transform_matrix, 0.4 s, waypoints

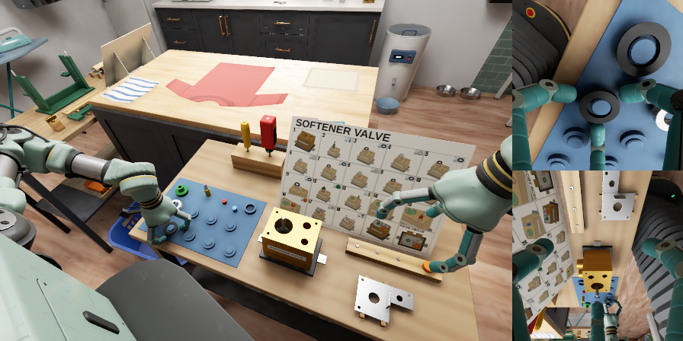R 515 -175 243, -8 26 -96, -97 20 14, 110, tips 0 -63 147, 55 31 147, -55 31 147. L 270 364 5, 0 0 -100, 22 97 0, 51, tips 0 34 134, 29 -17 135, -29 -17 135. Base. Camera 178 -125 651, 49 49 -72, 64 -76 -8
right matrix: -0.229 -0.970 -0.084 0.515 -0.944 0.200 0.263 -0.175 -0.239 0.140 -0.961 0.243; gripper: 0.110; thumb: 0.000 -0.063 0.147; index: 0.055 0.031 0.147; middle: -0.055 0.031 0.147
left matrix: -0.975 0.223 0.001 0.270 0.223 0.975 0.003 0.364 0.000 0.003 -1.000 0.005; gripper: 0.051; thumb: 0.000 0.034 0.134; index: 0.029 -0.017 0.135; middle: -0.029 -0.017 0.135
base: 0.000 0.000 0.000

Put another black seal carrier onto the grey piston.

right matrix: -0.229 -0.970 -0.084 0.515 -0.944 0.200 0.264 -0.175 -0.239 0.140 -0.961 0.243; index: 0.055 0.031 0.146; middle: -0.055 0.031 0.146
left matrix: -0.975 0.223 0.001 0.271 0.223 0.975 0.002 0.364 0.000 0.002 -1.000 0.004; gripper: 0.029; thumb: 0.000 0.023 0.133; index: 0.020 -0.012 0.133; middle: -0.019 -0.011 0.133
